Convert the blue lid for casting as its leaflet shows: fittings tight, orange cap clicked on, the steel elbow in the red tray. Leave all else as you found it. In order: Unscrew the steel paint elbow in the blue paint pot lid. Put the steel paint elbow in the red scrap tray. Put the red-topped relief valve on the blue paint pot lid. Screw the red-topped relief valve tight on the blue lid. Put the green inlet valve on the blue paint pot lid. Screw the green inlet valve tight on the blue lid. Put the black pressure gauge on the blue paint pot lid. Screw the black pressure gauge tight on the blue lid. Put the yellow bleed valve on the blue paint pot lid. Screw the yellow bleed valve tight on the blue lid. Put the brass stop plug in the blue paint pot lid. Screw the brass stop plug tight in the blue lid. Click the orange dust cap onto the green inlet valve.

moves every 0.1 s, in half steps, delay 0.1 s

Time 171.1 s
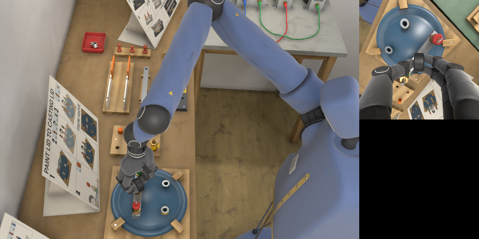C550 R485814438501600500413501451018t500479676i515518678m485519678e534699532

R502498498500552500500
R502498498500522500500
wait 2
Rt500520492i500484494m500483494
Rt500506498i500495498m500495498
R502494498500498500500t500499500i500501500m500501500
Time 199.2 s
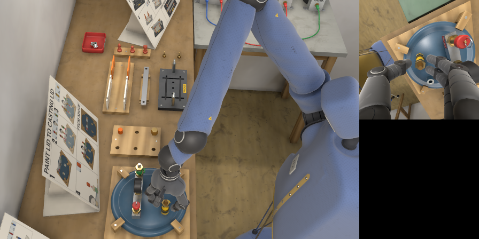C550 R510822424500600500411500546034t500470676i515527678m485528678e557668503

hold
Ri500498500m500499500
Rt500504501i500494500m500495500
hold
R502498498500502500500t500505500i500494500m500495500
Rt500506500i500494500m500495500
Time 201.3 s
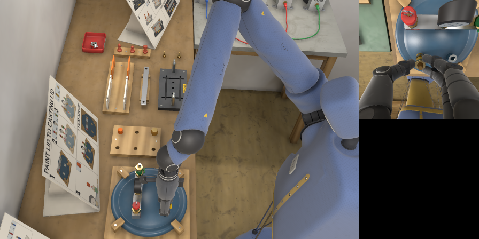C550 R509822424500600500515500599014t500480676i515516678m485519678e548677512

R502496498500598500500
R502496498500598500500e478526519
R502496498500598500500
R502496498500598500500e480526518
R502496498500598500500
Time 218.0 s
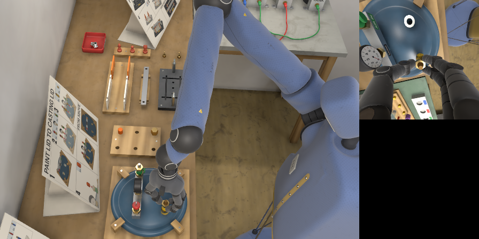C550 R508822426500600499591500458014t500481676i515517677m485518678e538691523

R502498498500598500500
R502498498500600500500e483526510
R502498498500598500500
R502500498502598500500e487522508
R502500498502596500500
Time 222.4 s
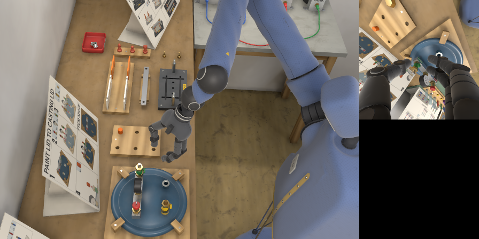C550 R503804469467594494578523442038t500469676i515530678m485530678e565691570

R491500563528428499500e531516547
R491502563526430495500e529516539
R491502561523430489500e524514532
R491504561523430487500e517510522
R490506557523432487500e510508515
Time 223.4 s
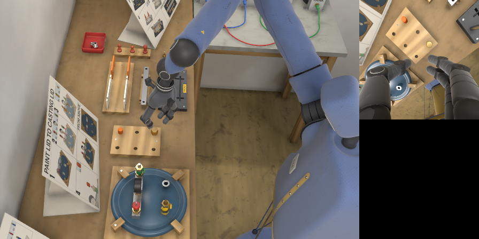C550 R498810503491600499570507571038t500469676i515530678m485530678e575696584

R494554537507418489500e484518504
R494562533505414491500e480522504
R497554525503430494500e482522504
R500536516502450496500e488516503
R501518506500472498500
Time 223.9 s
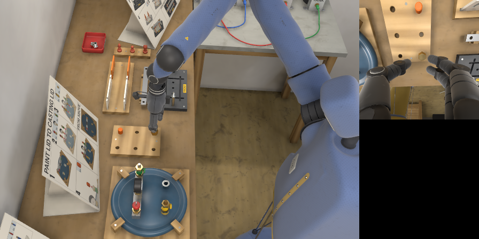C550 R497825512500600500507500600038t500469676i515530678m485530678e571700585

hold
R502498498
hold
hold
R502508500e493518509
R502522500502502502500e486536518
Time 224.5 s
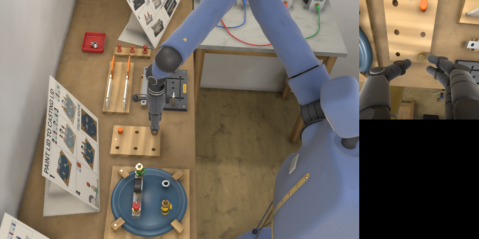C550 R497826513500600500499500600038t500469676i515530678m485530678e571701585

R502540502e479552525
R500548502
R500540500
R502526496
R504512496
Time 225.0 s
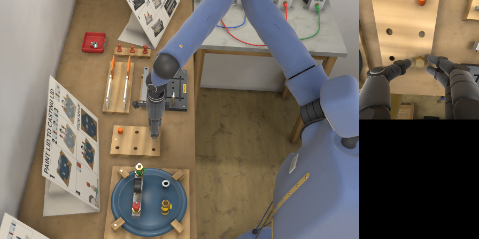C550 R497837514500600500500500600038t500469676i515530678m485530678e566710588

hold
hold
hold
hold
Rt500504500i500495500m500495500
hold
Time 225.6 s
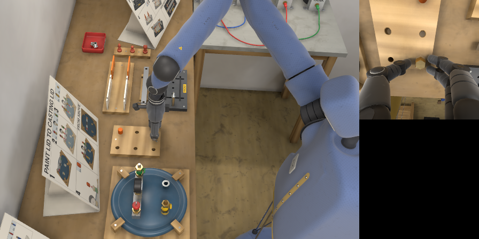C550 R497838513500600500500500600038t500469676i515530678m485530678e565711588

Rt500504500i500495500
Rt500504500i500495500m500495500
Rt500504500i500495500
Rt500504500i500495500m500495500
Rt500504500i500495500m500495500
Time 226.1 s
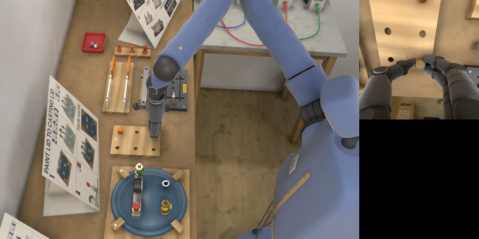C550 R497838513500600500500500600024t500476676i515522678m485522678e565711588

Rt500504500i500495500m500495500
Rt500504501i500499500m500495500
Rt500504499i500496499m500496499
Rt500514494i500488495m500488495
Rt500524488i500479491m500481491
R500488498t500526486i500478490m500479490
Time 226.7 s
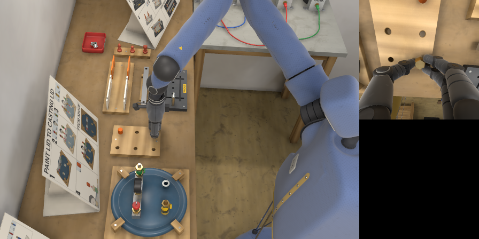C550 R497838513500600500500500600015t500480676i515518678m485518678e565711588

R500472500t500526487i500478491m500478491
R502446498500502500500
R502416498
R503392492e535450490
R504382483e534442480
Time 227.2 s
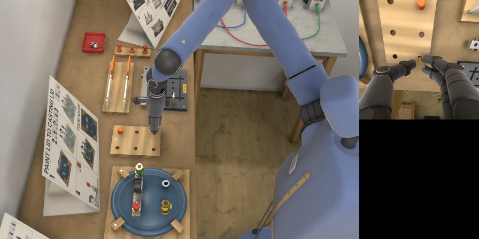C550 R497828514499600500501500600012t500482675i515517677m485517677e569707588

R509398455e515448468
R518436413e485462455
R524474387e462474444
R524492377e453480437
R528498374e448486435
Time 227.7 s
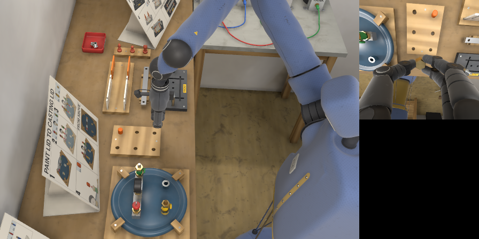C550 R500807498499600501501499600012t500482675i515517677m485517677e570694578

R528498376e448488435
R528496374e448490429
R526496372498498500500e449492425
R524512387e450502429
R520536407e447516444
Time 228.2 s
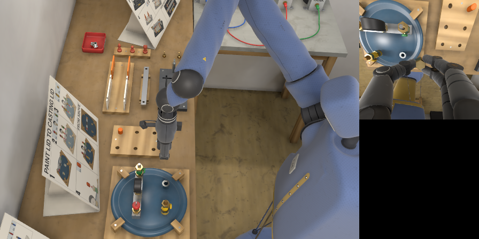C550 R507807464499600501500499600012t500482675i515517677m485517677e556689557

R513550438e452528463
R507544473e468528487
R503530494e485522506
hold
hold
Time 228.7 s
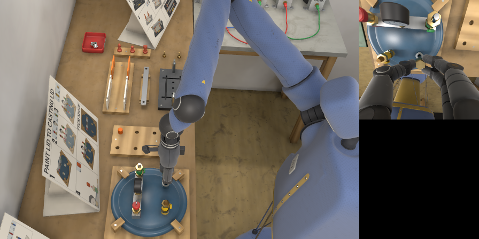C550 R509817451500600501500499600012t500482675i515517677m485517677e546693547

hold
hold
hold
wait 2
R502516498
R500534498
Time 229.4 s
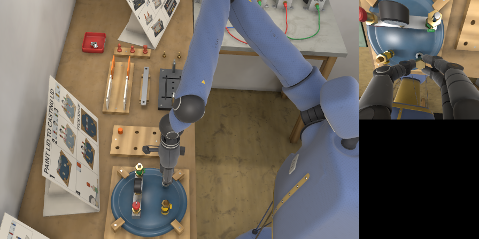C550 R509818450500600500500500600012t500482675i515517677m485517677e546693547

R500542498
R500538496
R504528496
R502516498
R502506498
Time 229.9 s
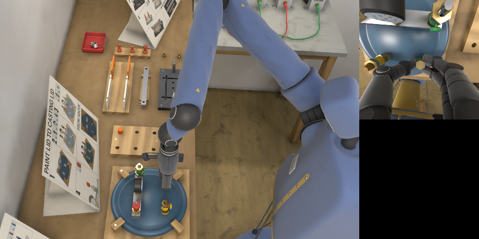C550 R509828450500600501500499600012t500482675i515517677m485517677e541699546

hold
hold
hold
hold
R500500500498540498500e495512511
R498500500498580500500
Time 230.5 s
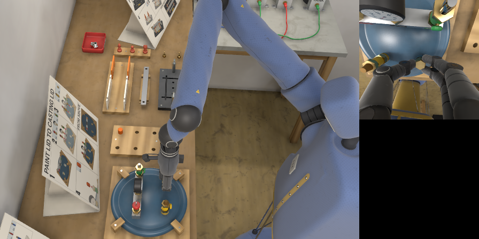C550 R509828450500600501503499600012t500482675i515516677m485517677e540699546

R498502500498598500500e490526515
R500500500498600500500
R500500500500598500500e491522511
R500502500500596500500
R500500500500596500500e491522513
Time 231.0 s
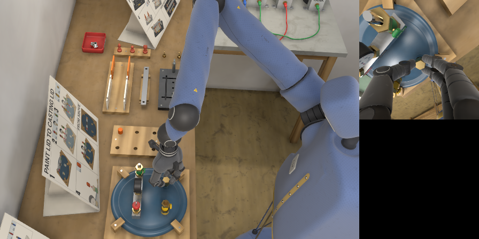C550 R509828450500600500580500560012t500482675i515516677m485517677e538704549

R500500500498598500500
R500500500500598500500e493520513
R500500500500596500500
R502500500500596502500
R502500500500598502500e493520511
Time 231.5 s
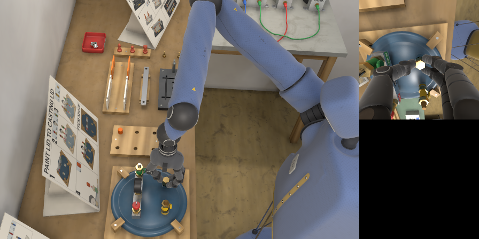C550 R509828451501600500597499475012t500482675i515516677m485517677e536709551

R502500500500598500500
R502500500500596500500e493520509
R502500500500596500500
R502500498500598500500e495518507
R502500498500598500500
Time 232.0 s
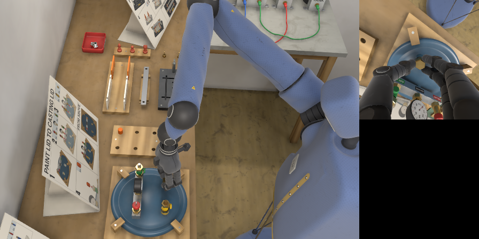C550 R509828452501600499541499409012t500482675i515516677m485516677e535714554

R502500498502598500500
R502500498502596500500e492516505
R502500498500598500500
R502500498500596500500e496510504
R502498498500592500500e509478493
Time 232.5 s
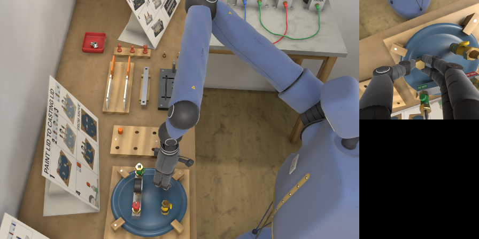C550 R510828451500600499453499412012t500482675i515516677m485516677e533718555

R502496498502590500500e511472491
R500496496502582500500e515464488
R500494498500572500500e515468492
R500492498500546500500
hold
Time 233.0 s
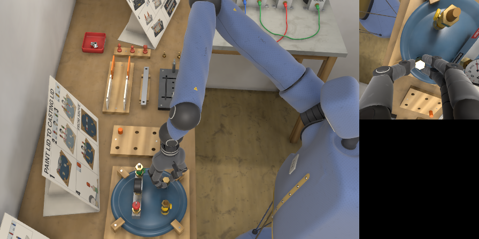C550 R510828451500600500406500467012t500481675i515516677m485516677e536710552

hold
R500496500t500523489i500482493m500483493
R500498500t500510496i500492497m500493497
Rt500499500i500501500m500501500
R500498500500494500500t500498500i500502500m500502500
R500500500500476500500t500497500i500503500m500503500
R500500500500454500500t500497500i500504500m500504500e504494498
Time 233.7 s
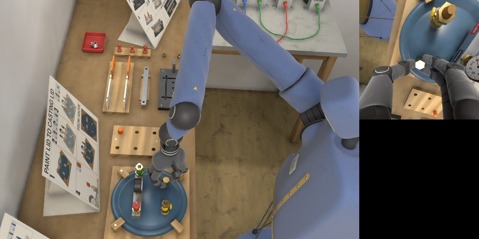C550 R510828451500600500405500468016t500479676i515517677m485518677e536710552

R500498498502430500500t500492500i500509500m500510500
R500496498502412502500i500510500m500510500
R500496498500406502500t500496501i500507501m500506501e508486499
R500498500500404500500i500503501
R500498498500404500500e508484495
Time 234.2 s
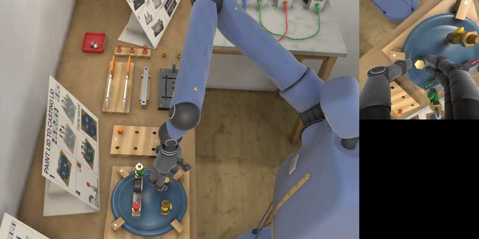C550 R509828451500600500445500417034t500471676i515528678m485528678e538707551

R500498498500404500500i500499500
R500496498500402500500e509484493
R500498498500406500500
R500498496500406502500
R500498496500404502500e507484491
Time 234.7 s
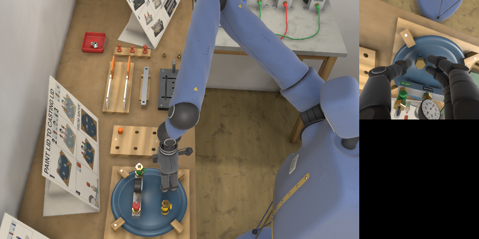C550 R509828452501600500532499405034t500471677i515528678m485528678e540702549

R500498496502404500500
R502496496502404500500e507482489
R502498496500404500500
R500498498500402502500e509482493
R500498496500404502500
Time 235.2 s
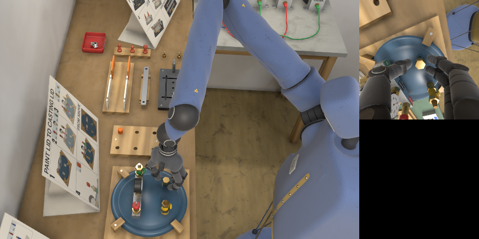C550 R508829451501600500594499466034t500471677i515528678m485528678e541698546

R501496494500404500500e509482489
R504498496500404500500
R504498496500404502500e511482491
R504498498500404500500
R504496496500404500500e509484489
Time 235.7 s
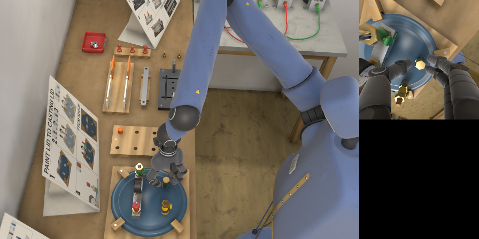C550 R508829451500600500585500553034t500471677i515528678m485528678e544692542

R502498496500404500500
R504498496500404500500e511482489
R504498498500406500500
R504496498500404502500
R504498500500404502500e511482489
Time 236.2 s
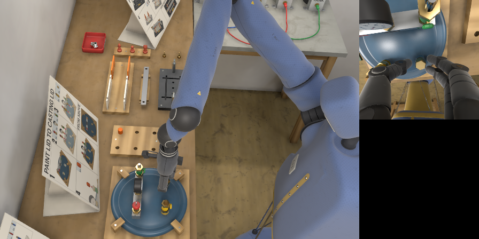C550 R509829450500600500510500599034t500471677i515528678m485528678e547687538

R504498498500404500500
R504498498500410500500
R502498500500422500500e511486491
R502498500500448500500
R504496498500476500500
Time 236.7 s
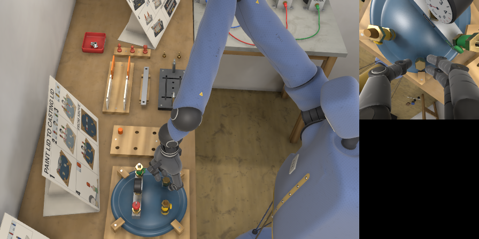C550 R509829450500600500433500574034t500471677i515528678m485528678e550682535

hold
hold
hold
R502498498500502500500t500506500i500495500m500494500
hold
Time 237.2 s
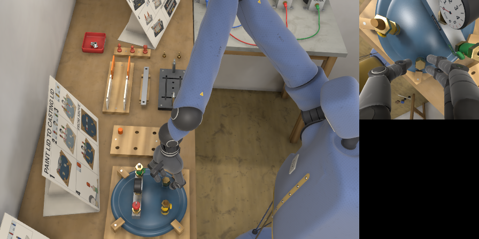C550 R510828450500600500425500566034t500471677i515528678m485528678e551681534

R502498498500502502500t500506500i500495500m500494500
Rt500506500i500494500m500494500
R502498498502502500500t500505500i500495500m500494500
Rt500506500i500495500m500499500
R502498498500502500500t500502499i500499499m500498499
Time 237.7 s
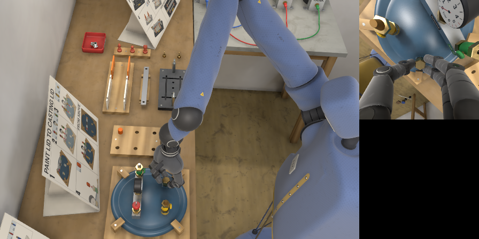C550 R510828450500600500426500568018t500480677i515520678m485520679e551681534

Rt500512495i500491497m500490496
R502498500500502500500t500522489i500483493m500480492
R502498498500510500500t500523489i500482493m500480492
R500498498500542500500t500522490i500484494m500484494
R500496498500576500500t500520491i500485494e487516513
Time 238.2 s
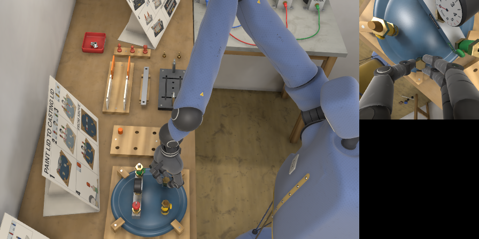C550 R510829450500600500432500573013t500482676i515518678m485518678e551682535

R500496498500592500500t500522490i500484494m500484494
R500498498500596500500t500525488i500482493m500481493
R500496498500596500500t500528486i500479491m500479491e488522515
R500496498500596500500
R500496498500596500500e489520513
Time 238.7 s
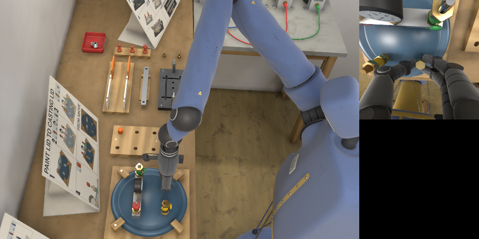C550 R509829450500600500511500599012t500482676i515517677m485517678e547686538

R500496500500596500500
R500496500500596500500e488522515
R500496500500596500500
R500496500500596500500e490522515
R500496500500596500500
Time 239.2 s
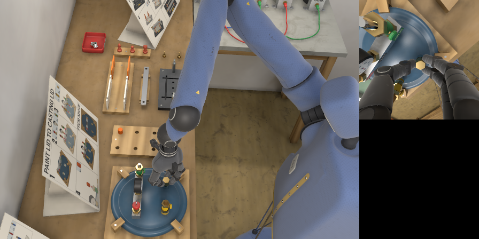C550 R509829451500600500585500553012t500482676i515517677m485517678e544692542

R502496500500596500500e490520515
R502498500500596500500
R502498500500596500500e492520515
R502496500500594500500
R504496500500594500500e492520515
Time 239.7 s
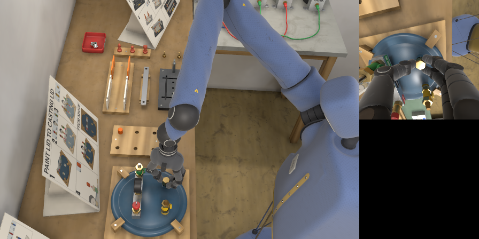C550 R508829451500600500594500466012t500482676i515517677m485517678e542697546

R504496500500596500500
R504498500500596500500e491520513
R504496500500594500500
R504496498500596500500e493520513
R504498498500596500500
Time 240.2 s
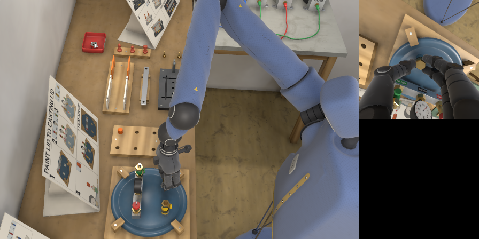C550 R509829452500600500532500405012t500482676i515517677m485517678e540702549

R504496498500596500500e493518511
R504496498500596500500
R504498498500596500500e493518509
R504498498500596500500
R504496496500596500500e493518507
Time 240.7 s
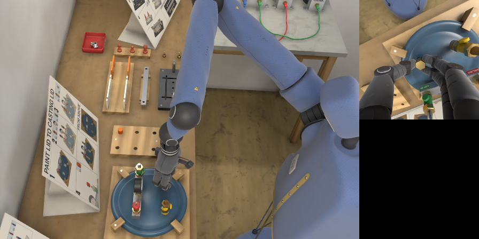C550 R510829452500600500446500416012t500483676i515517677m485517678e538707551

R502498496500590500500
R502498496500578500500e495512507
R502496498500556500500
R500498498500528500500
hold
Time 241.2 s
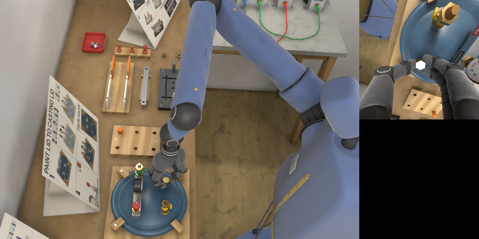C550 R510829451500600500405500469012t500482676i515517677m485517678e536710552

hold
R500496498500498500500t500523489i500483493m500484494
Rt500509497i500493498m500494498
R500496498500498500500t500499500i500501500m500501500
R502496498500494500500t500498500i500502500m500502500
R502498500500476500500t500498500i500503500m500503500
R500498500500454500500t500497500i500504500m500504500
